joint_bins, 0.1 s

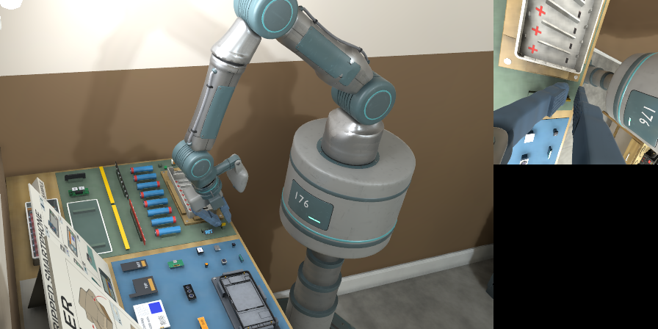R joints 17 48 117 -7 43 -81, 361 -120 28, -47 5 -88, -83 32 46, 14. Torso joints 284. Base. Camera 1198 658 958, -63 -55 -55, -71 69 13

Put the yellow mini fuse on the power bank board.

128 129 128 128 127 128 39 128 128 128 128
